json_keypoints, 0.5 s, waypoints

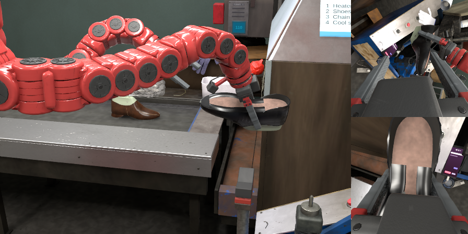R 823 -259 276, 48 6 -87, -53 -78 -34, 69. L 734 -51 363, 45 -72 -53, 10 -55 83, 80. Camera 31 -1109 727, 48 79 -37, 85 -53 -2
{"right": {"points": [764.5, -265.8, 380.5, 845.9, -224.6, 290.8, 799.3, -293.7, 260.6]}, "left": {"points": [680.3, 35.2, 426.6, 739.3, -78.4, 403.8, 729.3, -23.0, 321.2]}}

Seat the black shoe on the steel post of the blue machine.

{"right": {"points": [728.8, -371.9, 406.8, 796.1, -362.2, 300.4, 744.8, -421.4, 291.7]}, "left": {"points": [673.9, 47.0, 436.3, 731.7, -67.0, 412.7, 721.9, -11.1, 330.4]}}
